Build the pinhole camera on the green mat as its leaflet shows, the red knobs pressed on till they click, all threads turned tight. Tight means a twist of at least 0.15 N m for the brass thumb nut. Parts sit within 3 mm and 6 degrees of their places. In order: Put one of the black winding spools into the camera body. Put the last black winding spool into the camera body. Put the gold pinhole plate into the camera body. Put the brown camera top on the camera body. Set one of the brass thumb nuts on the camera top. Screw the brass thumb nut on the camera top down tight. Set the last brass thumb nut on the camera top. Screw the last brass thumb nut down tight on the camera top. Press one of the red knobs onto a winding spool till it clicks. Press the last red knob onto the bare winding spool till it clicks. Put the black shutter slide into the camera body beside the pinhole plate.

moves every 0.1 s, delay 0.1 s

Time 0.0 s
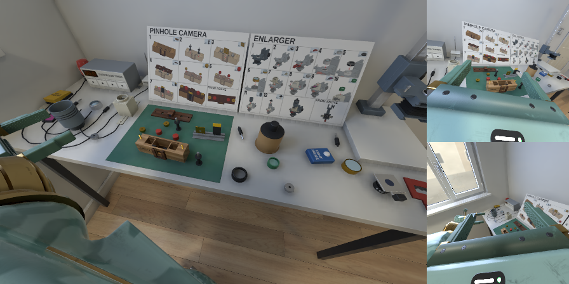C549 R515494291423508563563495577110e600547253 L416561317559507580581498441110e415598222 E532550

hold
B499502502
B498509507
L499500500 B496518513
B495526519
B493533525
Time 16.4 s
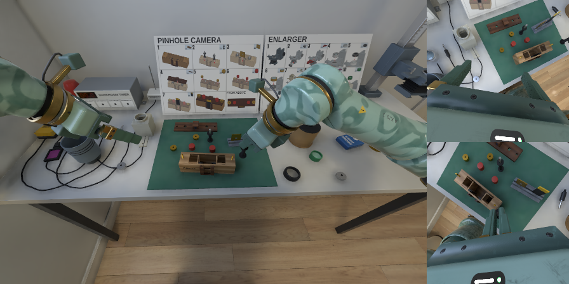C549 R516587325465590526560499580007e598561289 L442572326531584545582500443110e367541262 E502549

R473511504501484501500
R486513502500492501500
R494513500
hold
R500502499
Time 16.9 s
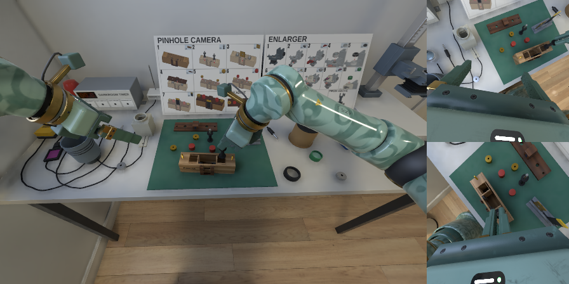C549 R506593326460590519543500590007e592564291 L442572326531584545582500443110e367541262 E502549

hold
hold
hold
R500501499
R500503499501499500500
R500504499
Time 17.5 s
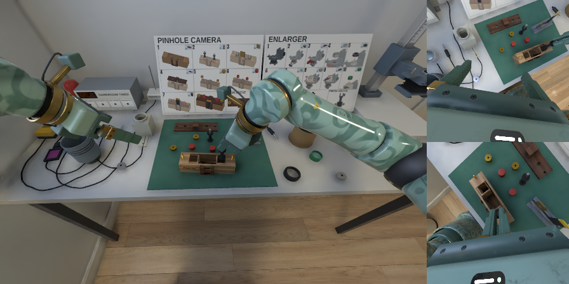C549 R506594326460590519542499591007e593564290 L442572326531584545582500443110e367541262 E502549

R500505499
R500505499
R500505499
R500505499
R500506500
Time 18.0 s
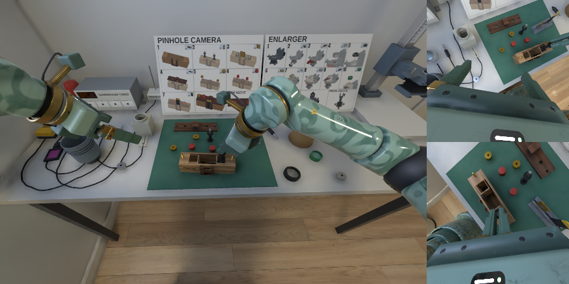C549 R506596326460590520542499591007e593566289 L442572326531584545582500443110e367541262 E502549

R500506500
R500505499
R500505499
R501505499
R501505500
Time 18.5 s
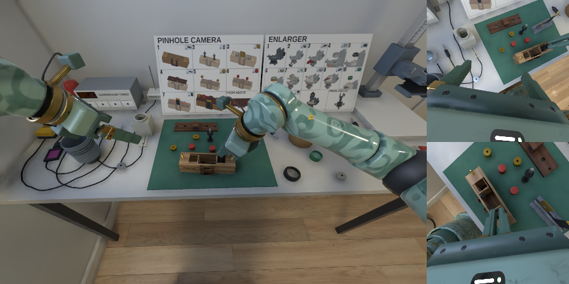C549 R506600326460590520542499591007e593568289 L442572326531584545582500443110e367541262 E502549

R500505500
R500505499
R500505499
R500505500
R500505500
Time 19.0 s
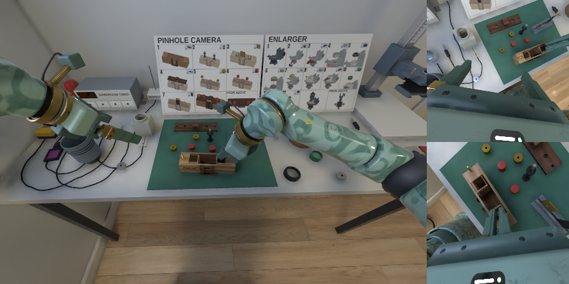C549 R506603326460590520542499591007e593569288 L442572326531584545582500443110e367541262 E502549

R500505500
R500505500
R500505499
R500505499
hold
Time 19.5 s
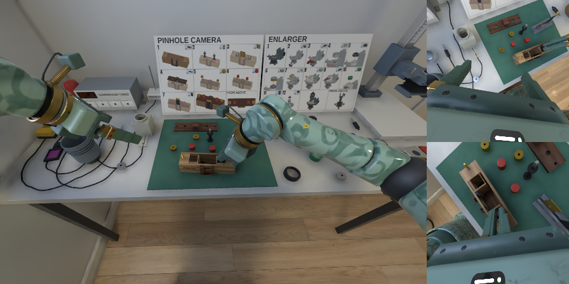C549 R506606326460590520542499591007e593571287 L442572326531584545582500443110e367541262 E502549

R500499500
hold
hold
hold
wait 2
R501500499500500500510
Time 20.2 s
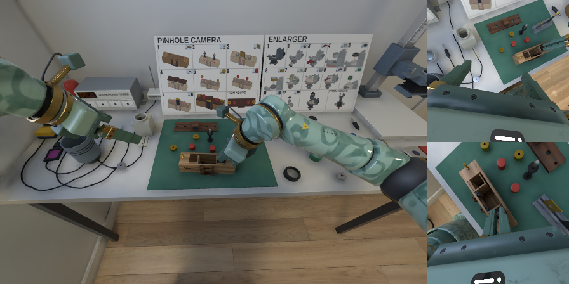C549 R506605326460590520542499591007e593571287 L442572326531584545582500443110e367541262 E502549

hold
hold
hold
hold
hold
R501494499
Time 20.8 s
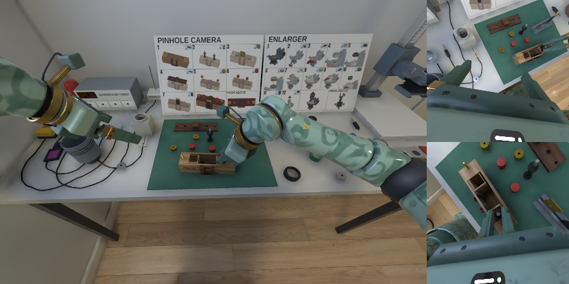C549 R506606326460590520542499591017e593571287 L442572326531584545582500443110e367541262 E502549

R502488499
R504479500
R503474504500501501506
R498478518501506502500
R491488533502512503505
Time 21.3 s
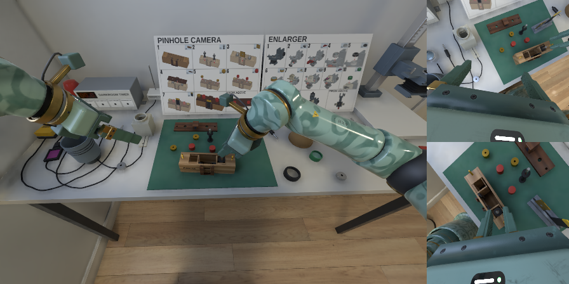C549 R507596329460589522545499589023e593566290 L442572326531584545582500443110e367541262 E502549

R486495545502515504500
R485499549502515504500
R486503545503514503500
R488506536503512503500
R491509522502507502500e486501504
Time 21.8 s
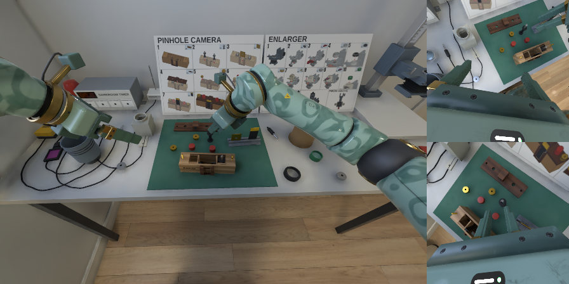C549 R500596352462586534566500575028e580566295 L442572326531584545582500443110e367541262 E502549

R495510510e494499502
R499506504
hold
R500500499
hold
hold
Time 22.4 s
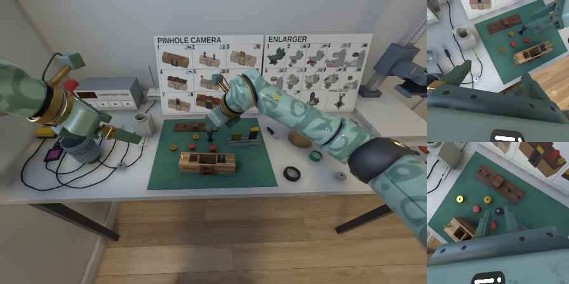C549 R499599355462585536568499574028e579566295 L442572326531584545582500443110e367541262 E502549

R499503500
R498508501500500500495
R497512502
R496513503500500500496
R497512502
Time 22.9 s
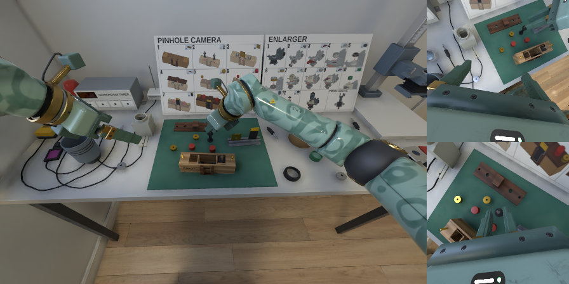C549 R497604356462585536568499574023e577568295 L442572326531584545582500443110e367541262 E502549

R498510501
hold
hold
R500499500500500500478
hold
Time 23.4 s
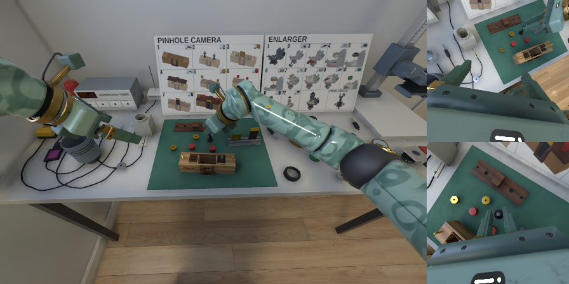C549 R497607356462585536568499574007e576569294 L442572326531584545582500443110e367541262 E502549

hold
hold
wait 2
R500493499
R500486499
R500478499
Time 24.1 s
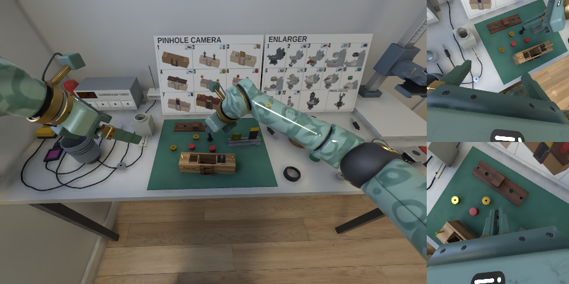C549 R497604356462585536568499574007e576568295 L442572326531584545582500443110e367541262 E502549

R500473499
R499469497
R497471493
R492479480500496500500
R486488466500493500500
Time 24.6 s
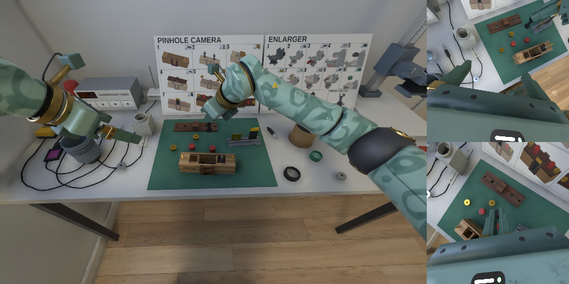C549 R495590352461585535566499575007e577560297 L442572326531584545582500443110e367541262 E502549

R480495455500491500500
R478498450500490500500
R480503454499491500500e495508499
R484505464499493500500e494509498
R490509478499495500500
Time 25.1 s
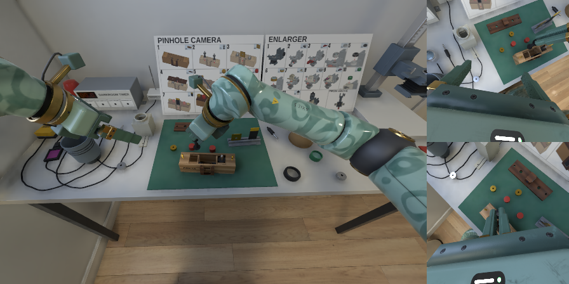C549 R485590330456585529554499584007e576563297 L442572326531584545582500443110e367541262 E502549

R495510489
R499508496
hold
hold
hold
R500499500
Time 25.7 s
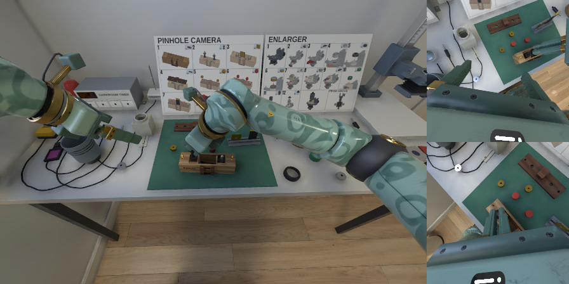C549 R484593328456585528552500585007e576565296 L442572326531584545582500443110e367541262 E502549

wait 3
R500502499501500500500
R500504500
R500505500
R500505500
R500506499
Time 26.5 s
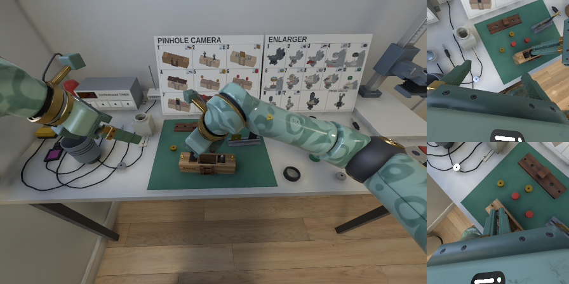C549 R484595328456585528552499585007e576566296 L442572326531584545582500443110e367541262 E502549

R501506499
R501505499
R500505500
R500505500
R500505499
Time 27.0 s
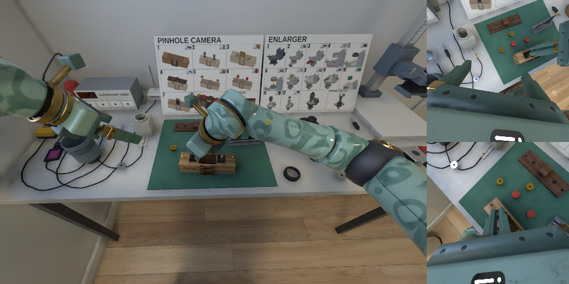C549 R484598328456585528552499585007e576568295 L442572326531584545582500443110e367541262 E502549

R500505499
R500505500
R500506500
R500506500e502500500
R500505499e502498501
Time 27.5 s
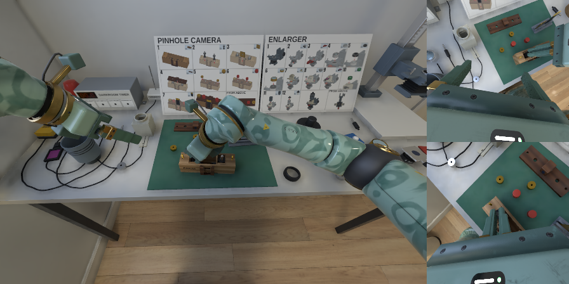C549 R484602328456585528552499585007e577569294 L442572326531584545582500443110e367541262 E502549

R500504499e502499500
R500505499e502500500
R500505500e501501500
R500505500e501502499
R500506499
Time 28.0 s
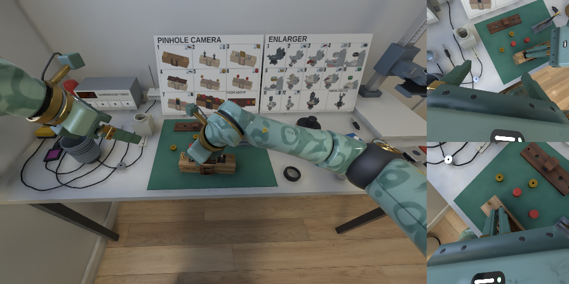C549 R484604327456585528552499585007e577569294 L442572326531584545582500443110e367541261 E502549

R501505499
hold
hold
R500500500
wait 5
R500500500500500500510
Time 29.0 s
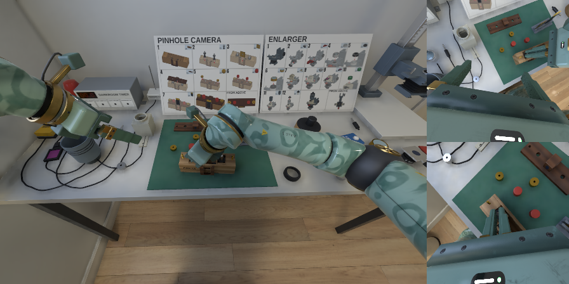C549 R484605327456585528552499585007e577570294 L442572326531584545582500443110e367541262 E502549

hold
hold
hold
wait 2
R502492498 L506501502500502500495
R504485497 L513504504500504500480
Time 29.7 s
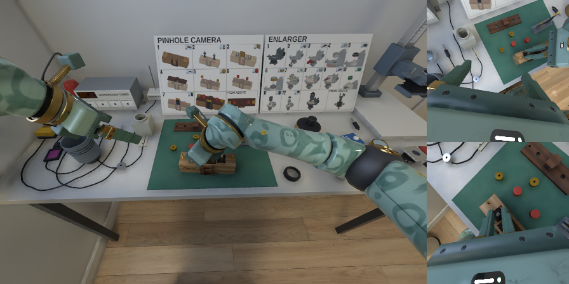C549 R484605327456585528552499585017e578569294 L443572326531584545582500443109e368541263 E502549

R509475496 L525508509500508500500
R515468495500501500500 L537512513500511500480
R528464496501504500500 L546515517500514500500
R539465497500507500500 L551517518500516501480
R547468497500509500500 L553517519500517501500
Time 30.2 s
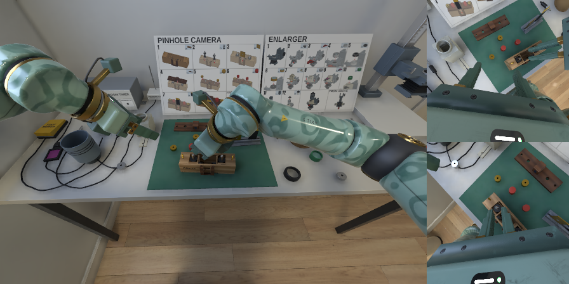C549 R493590325457585531556499583017e588560294 L460579333539584537570500428056e380547280 E502549

R552471497500509500516 L553517519500517500481
R556476496500509500500 L553517519500517500500
R558481495500509500518 L552516518501516500491
R560485495500509500500 L553517519501516500500
R560488494500508500500 L552517519500517500500
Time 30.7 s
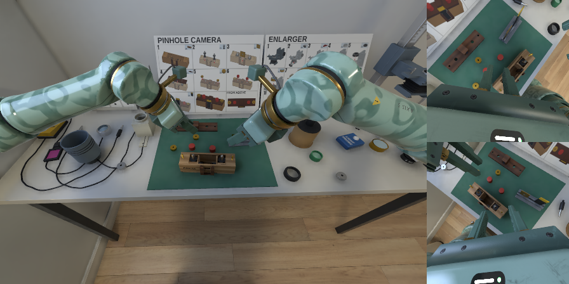C549 R522577323462584538569499572049e611553281 L489588343548585523544500410022e403553298 E502549

R555490494499507500500 L552517519500517500500
R549492494499507500500 L550516519500516500500
R536494496500505500500 L543517516501514500500
R522496498500503500500 L534516512501511499500
R509498499 L522515508501506499500
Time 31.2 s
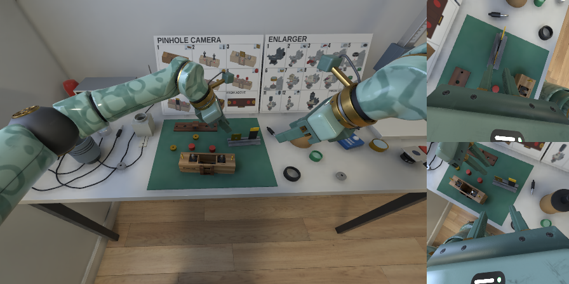C549 R546572321466584542577499564049e626549264 L514598352552585508516499401022e429555306 E502549

L511513505
R500500499 L504507502
L501501500500500500500
L500499500
hold
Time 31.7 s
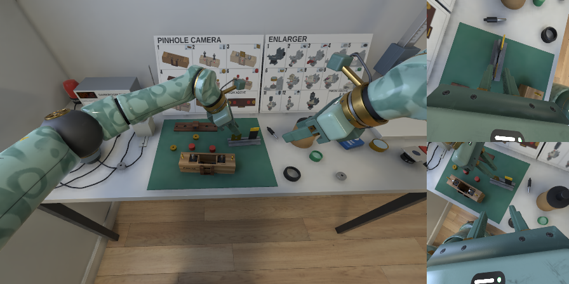C549 R548572320466584542577499564049e626549264 L519603354553585506513499401022e434557306 E502549

hold
hold
L501504500
L503509501499501500494
L504512501
L503511501
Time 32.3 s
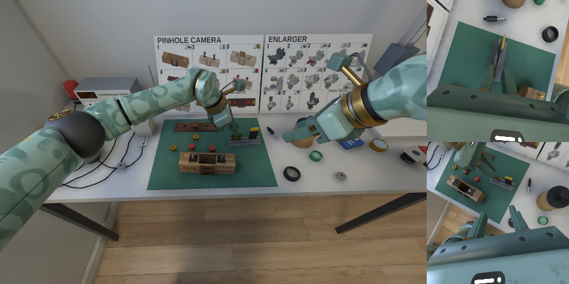C549 R548572320466584542577499564049e626549264 L520605354553585505512498401016e436558306 E502549

L501506500
hold
hold
hold
L500500500500500499484
hold
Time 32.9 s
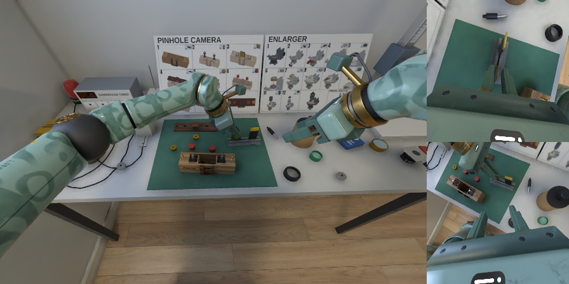C549 R548572320466584542577499564049e626549264 L520608355553585505512498401016e437559305 E502549

hold
L500499499
hold
hold
L500493500
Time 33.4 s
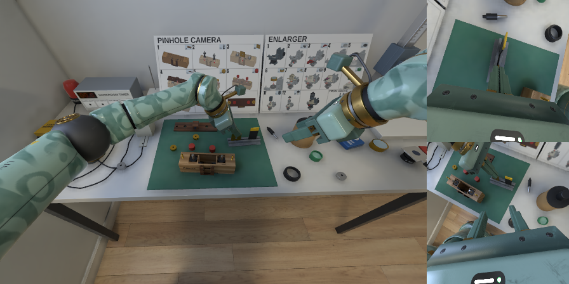C549 R548572320466584542577499564049e626549264 L520608355553584505512498401001e437559305 E502549

L500486500
L500477499
L500471498
L498468497
L495470494
